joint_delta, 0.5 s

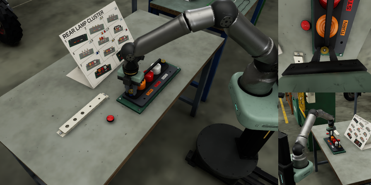R joints -16 45 -8 77 7 59 118, 651 115 58, 0 1 -100, -93 38 0, 27. Torso joints 462. Base. Camera 566 834 810, 5 -69 -73, -100 -7 1

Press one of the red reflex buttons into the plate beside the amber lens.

R499498499500501502504525 B500500500
